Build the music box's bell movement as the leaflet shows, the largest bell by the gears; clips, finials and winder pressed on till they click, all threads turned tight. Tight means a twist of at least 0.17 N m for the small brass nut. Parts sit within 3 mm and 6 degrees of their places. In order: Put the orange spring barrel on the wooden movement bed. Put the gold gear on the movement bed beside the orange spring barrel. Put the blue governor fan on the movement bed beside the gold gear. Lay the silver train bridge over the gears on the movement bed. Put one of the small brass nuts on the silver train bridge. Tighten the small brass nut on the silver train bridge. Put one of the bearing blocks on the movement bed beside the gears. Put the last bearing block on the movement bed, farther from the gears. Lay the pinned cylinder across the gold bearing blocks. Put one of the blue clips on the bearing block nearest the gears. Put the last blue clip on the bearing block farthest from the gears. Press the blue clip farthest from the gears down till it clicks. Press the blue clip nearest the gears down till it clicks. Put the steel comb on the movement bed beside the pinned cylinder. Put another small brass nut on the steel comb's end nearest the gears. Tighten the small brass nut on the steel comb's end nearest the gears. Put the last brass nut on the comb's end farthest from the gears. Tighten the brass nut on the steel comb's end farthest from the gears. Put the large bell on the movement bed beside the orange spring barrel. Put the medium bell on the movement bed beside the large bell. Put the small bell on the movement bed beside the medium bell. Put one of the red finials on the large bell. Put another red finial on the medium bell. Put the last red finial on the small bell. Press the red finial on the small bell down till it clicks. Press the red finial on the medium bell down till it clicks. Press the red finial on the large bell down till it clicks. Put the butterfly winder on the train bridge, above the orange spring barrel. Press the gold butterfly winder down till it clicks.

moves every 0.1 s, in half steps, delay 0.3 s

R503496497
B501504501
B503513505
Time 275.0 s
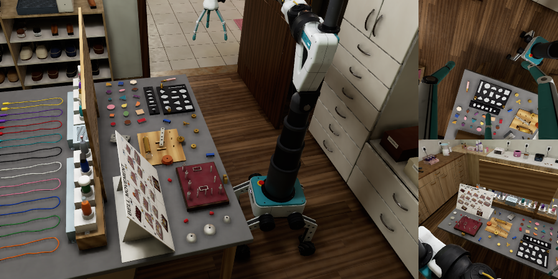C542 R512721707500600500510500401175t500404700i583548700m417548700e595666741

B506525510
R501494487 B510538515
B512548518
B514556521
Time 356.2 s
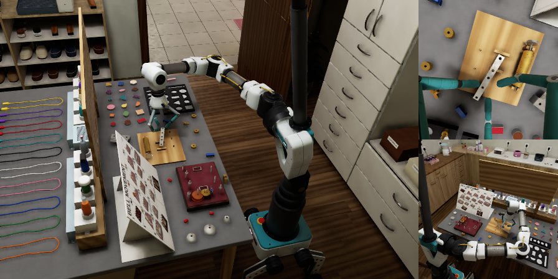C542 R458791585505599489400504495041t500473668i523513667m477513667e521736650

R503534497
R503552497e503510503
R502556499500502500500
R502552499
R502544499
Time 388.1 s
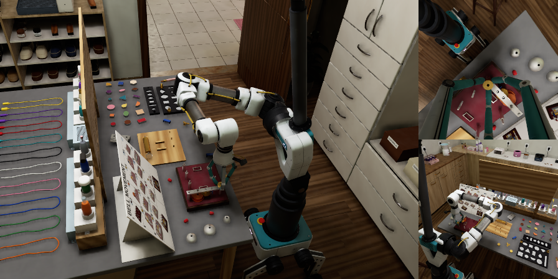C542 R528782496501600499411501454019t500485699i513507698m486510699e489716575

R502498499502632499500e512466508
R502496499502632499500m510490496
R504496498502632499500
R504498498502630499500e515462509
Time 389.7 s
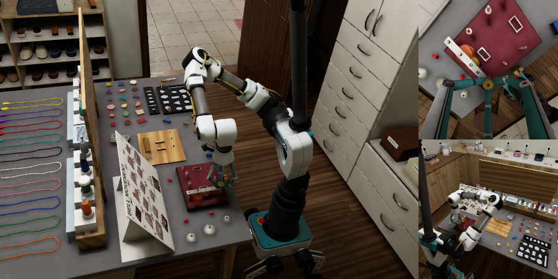C542 R528782496502600499584499555019t500485699i513508698m486508699e500689579

R503496497502630499500m516490493
R504496498502632499500
R504496498500608500500t500511497i486493495m513491495
R504496498500566500500t500513496i484492494m515490494
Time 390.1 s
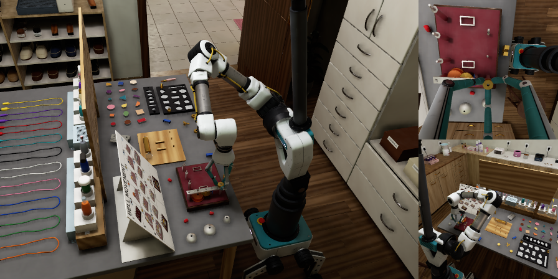C542 R528782496502600499598498480019t500484698i513508698m485508699e506680578

Rm516490494
hold
R501496497m517490493
Rt500509497i490495496m511493496
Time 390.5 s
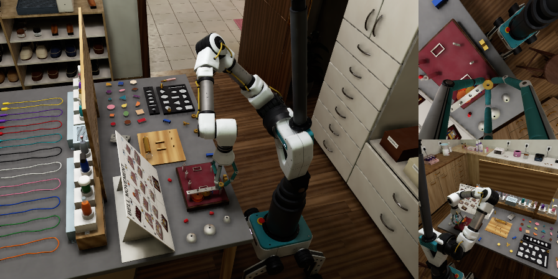C542 R528782496501600499558499418019t500484699i513507698m485508699e513672577

Rt500507498i493496497m508495497
Rt500502499i497499499m503498499
R504496498500496500500t500499500i499500500m499500500
R504496498500494500500t500499500i501500500m499501500
R502498499501492502500t500499500i501501500m498501500
R501498497t500498500i502501500m498501500
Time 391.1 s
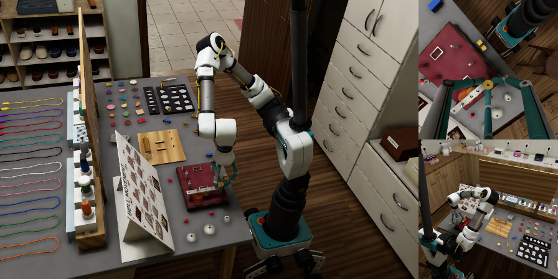C542 R528782496501600499555498417019t500484699i514508698m485508699e513672577

R501498497503490503500m498501500
R503498497502456504500t500499500
R502500499501414502500t500499500i502501500m499501500
R503500501499384503500
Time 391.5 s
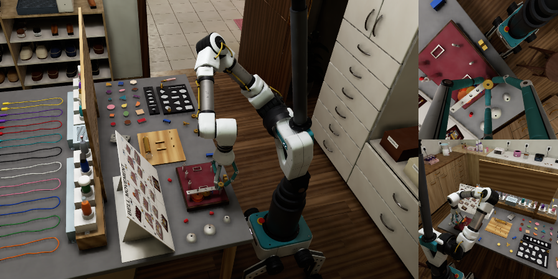C542 R528781496501600499558499419024t500481699i515509699m483509699e513672577

R501500502498372501500t500499500i502501500e458552518
R502498499499370503500t500499500
R502498499499370503500m500501500
R502498499499368503500
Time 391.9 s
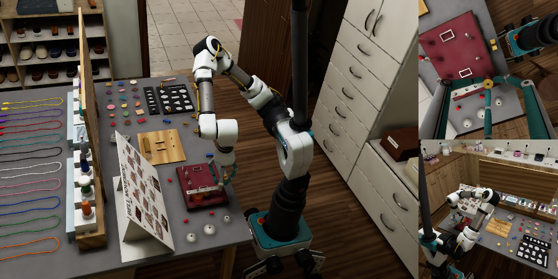C542 R528781496500600500581500441027t500480699i517509699m482510699e509677577

R502498499498368501500i501501500
R501498497498368501500e467554510
R501498497498370501500
R501498497499370503500
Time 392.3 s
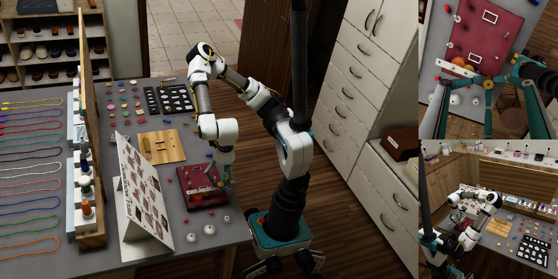C542 R528781496500600498597501524030t500479699i518510699m482511699e502685579

R502498499499370503500
R502498499498368501500e476552504
R503498497498368501500
R503498497498368501500
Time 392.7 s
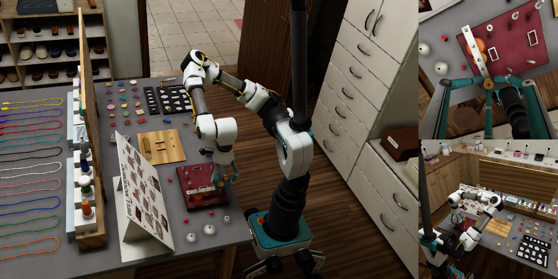C542 R528781496501600497551502586030t500479699i519511699m482511699e497694580

R503500497498368501500e483542496
R502500499498368501500
R504498498496370502500
R504498498496370502500
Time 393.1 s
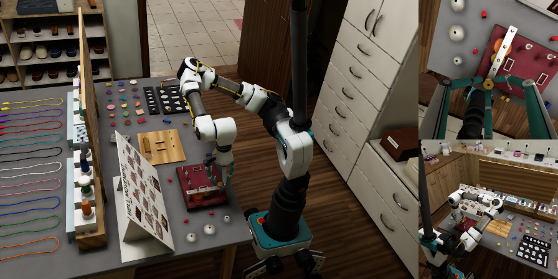C542 R528781496503600498475503597031t500479699i519511699m482511699e493703579

R504498498499370503500e486540493
R504498498499368503500
R503498497499368503500e491532489
R504500498498368501500
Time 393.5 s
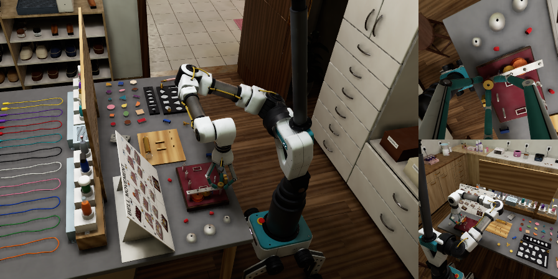C542 R528781496504600498414504551031t500479699i519511699m482511699e491710578

R504498498498368501500
R504498498498368501500e494528492
R502498499499368503500
R502498499499370503500
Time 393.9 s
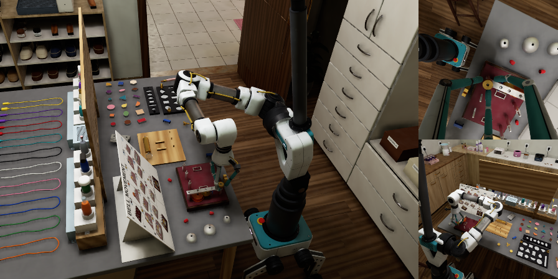C542 R528781496503600500401503484031t500479699i519511699m482511699e489716576

R503500501499376503500
R504500498498412501500
R504498498500454500500
hold
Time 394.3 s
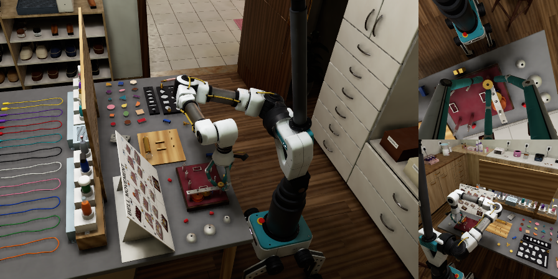C542 R528781496502600501442502419031t500479699i519511699m482511699e488720574

hold
hold
Rt500502500i499499500m502498500
R502498499500504500500t500504500i497498500m504497500
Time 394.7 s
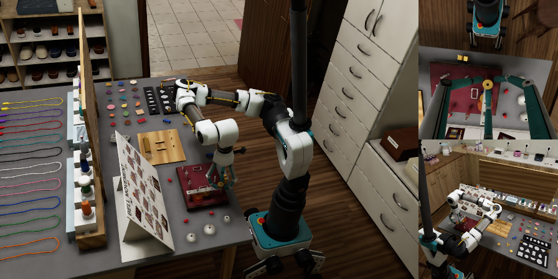C542 R528781496501600501486501401031t500479699i519511699m482511699e487723573

R502498499500506500500
R502498499501510502500t500504500i497498500m504498500
R504498498501514502500i497498501
R504498498501522502500t500499501m500500499e501492506
R504498498500554500500t500503499i497499499m505497498
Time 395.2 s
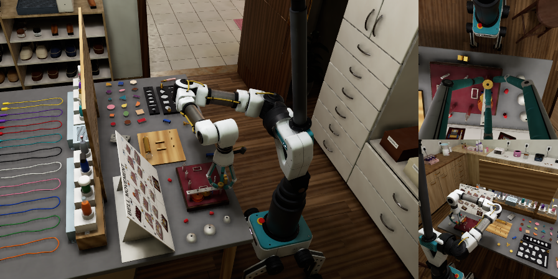C542 R528781496501600501485501401025t500481699i517510699m484509699e487723573

R502498499500590500500t500509497i491495496m512493496
R503498497500618500500t500513495i485492493m517490493e505474513
R503498497503628501500t500510497i489494496m513491496
R503498497503630501500t500509497i489495496m512491495
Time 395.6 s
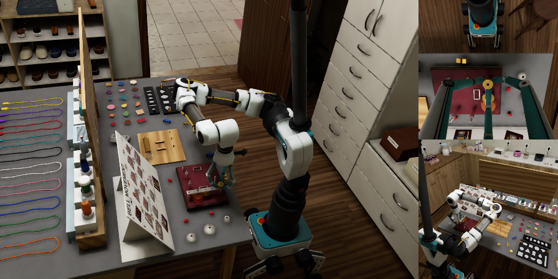C542 R528781496501600501470501405022t500482700i515508700m485509699e488722573

R503498497503630501500t500510497i488494496m514489495e507468512
R503498497501630502500t500509497i490495496m512490495
R501496497501630502500t500510497i488494496m514489494
R501498497501630502500t500512496i486493495m517488493
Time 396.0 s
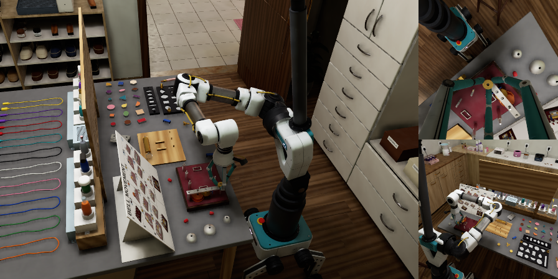C542 R528781496501600501414502448019t500484699i514507698m487509699e489717574

R501498497500630500500t500513496i484492494m519487492e509472516
R501498497501630502500
R504496498501630502500
R503496497501630502500e515462509
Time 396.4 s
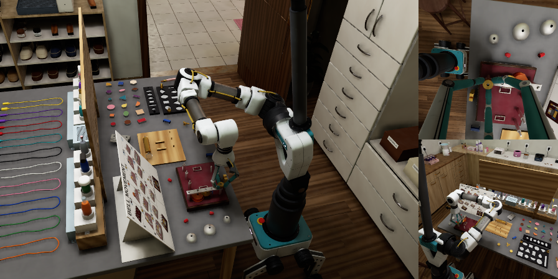C542 R528781496501600501401501514018t500484699i513507698m487509699e490711575

R501498497501632502500
R502496499501632502500
R502496499500630500500
R502498499502630499500e522456510
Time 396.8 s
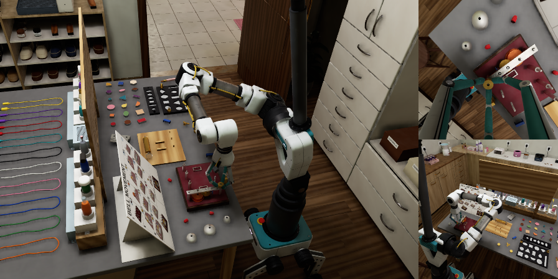C542 R528782496501600501447500585018t500485698i513508698m487509699e492705576

R502498499503630501500
R503496497503630501500t500509497i487493495m516487493
R504496498501630502500t500507498i490495496m513489494
R502496499501630502500i489495496
